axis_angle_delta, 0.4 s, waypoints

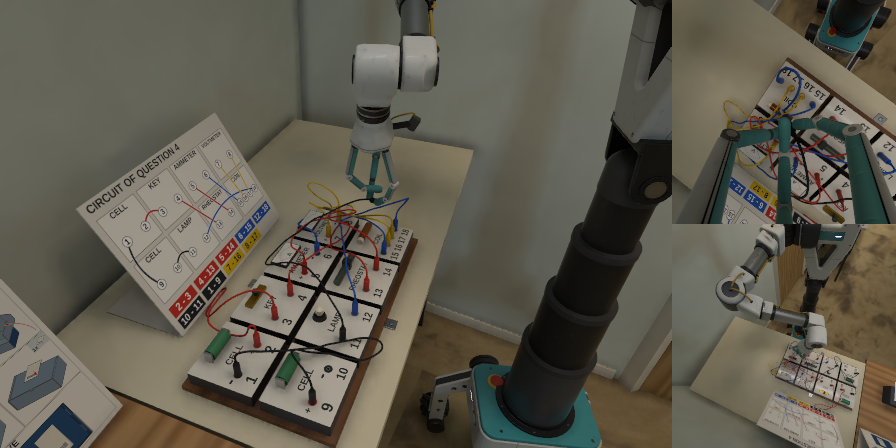R 466 -69 168, -1 -19 -98, 16 97 -19, 16, tips 0 2 198, 17 10 198, 18 -10 178. Base. Camera 444 753 711, 9 -79 -60, -99 -12 0

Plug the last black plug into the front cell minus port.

position: 3.9 15.9 0.1; rotation: 0.56 -0.78 -0.28 29.2; gripper: 0.1; thumb: 0.0 0.7 -0.3; index: -1.5 -0.8 -0.5; middle: -0.1 -0.1 0.0
base: 0.0 0.0 0.0
